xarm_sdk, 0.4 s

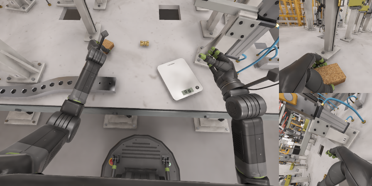R 511 -238 213, 74 67 5, 62 -65 -43, 96, tips 15 -12 123, 21 106 124, 4 106 125, -13 107 122, -28 104 102. L 702 238 25, 59 -26 -76, -51 -85 -10, 58, tips 16 -10 125, 21 -84 125, 4 -83 125, -12 -82 122, -28 -82 109. Camera 179 3 585, 39 2 -92, 4 -100 -1
right.set_servo_cartesian([510.7, -238.5, 212.6, -83.1, -64.6, -53.9])
right.set_gripper_position(850)
right.move_thumb(14.9, -12.0, 123.1)
right.move_index(21.1, 105.6, 124.2)
right.move_middle(3.9, 106.3, 125.3)
right.move_ring(-12.6, 106.7, 121.6)
right.move_little(-28.2, 104.3, 102.2)
left.set_servo_cartesian([702.2, 238.0, 25.2, -172.4, -39.7, -35.9])
left.set_gripper_position(517)
left.move_thumb(15.5, -10.0, 124.5)
left.move_index(21.0, -83.9, 125.3)
left.move_middle(4.1, -82.9, 125.1)
left.move_ring(-12.5, -81.6, 121.6)
left.move_little(-27.8, -82.4, 109.4)

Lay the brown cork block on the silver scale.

right.set_servo_cartesian([510.7, -238.5, 212.6, -83.0, -64.7, -54.0])
left.set_servo_cartesian([701.9, 237.3, 32.9, -172.4, -39.7, -35.9])
left.set_gripper_position(367)
left.move_thumb(16.6, -34.8, 120.9)
left.move_index(21.0, -69.3, 124.3)
left.move_middle(4.0, -73.0, 123.6)
left.move_ring(-12.5, -76.7, 121.6)
left.move_little(-27.8, -82.3, 109.4)
